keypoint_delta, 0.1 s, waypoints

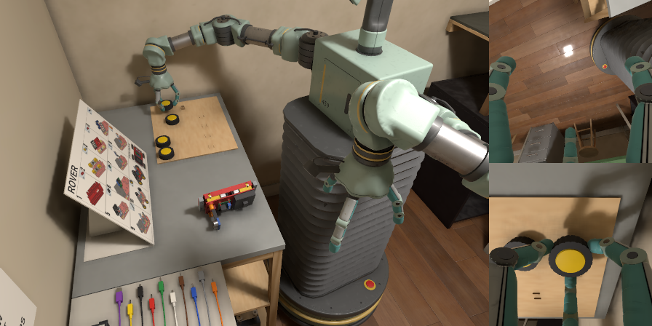R -350 779 1249, 0 100 0, 25 0 97, 50, tips 0 -33 146, 28 17 146, -29 17 146. L 193 512 418, 0 100 0, -41 0 91, 142, tips 0 82 147, 71 -41 147, -71 -41 147. Base. Camera 825, -2 67 74, 100 2 0

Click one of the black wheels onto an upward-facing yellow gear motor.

R516467463507502517489500492t500515495i481489492m519489492 L501500499499500500499501500 B500500500
